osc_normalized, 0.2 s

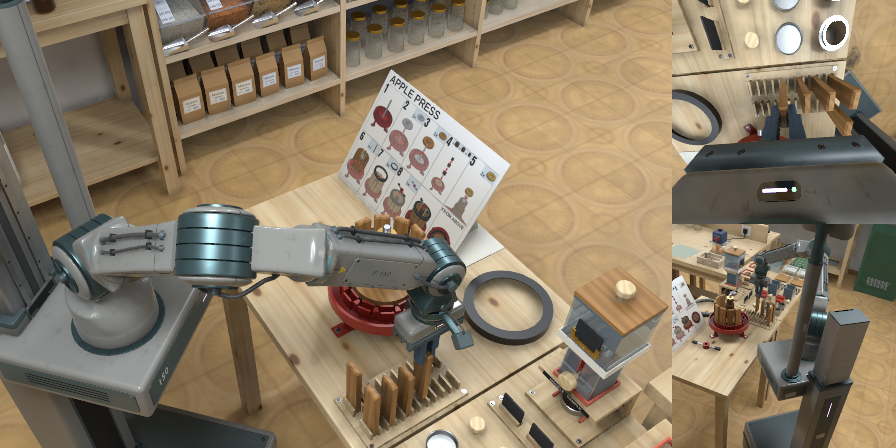R 606 65 939, 0 0 -100, -68 -73 -1, 11. Base. Camera 647 -653 1936, -19 69 -70, 97 26 0

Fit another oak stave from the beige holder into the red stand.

[-0.113, 0.097, 0.195, 0.000, 0.000, 0.000, 1.00, 0.000, 0.000, 0.000]
